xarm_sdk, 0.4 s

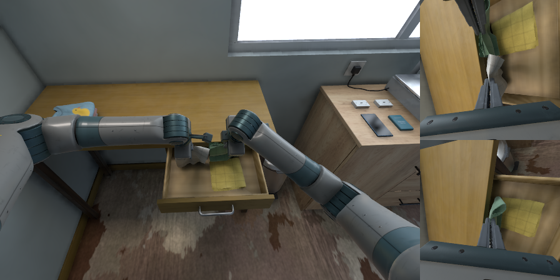R 649 -97 866, 48 8 -88, -88 0 -48, 3. L 645 49 864, 47 -8 -88, -88 0 -47, 3. Base. Head -3 49. Camera 135 -4 1489, 66 -3 -75, -5 -100 0
right.set_servo_cartesian([648.8, -97.0, 865.5, -151.5, 4.2, -87.8])
right.set_gripper_position(21)
left.set_servo_cartesian([645.2, 49.2, 863.7, -151.6, -4.0, -92.4])
left.set_gripper_position(23)
base.move(0.0, 0.0, 0.0)
head.move(-2.9, 48.7)

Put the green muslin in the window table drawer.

right.set_servo_cartesian([619.1, -96.7, 853.0, -151.6, 4.2, -87.9])
right.set_gripper_position(1)
left.set_servo_cartesian([615.6, 49.3, 851.6, -151.6, -4.0, -92.4])
left.set_gripper_position(38)
base.move(-0.1, 0.0, 0.0)
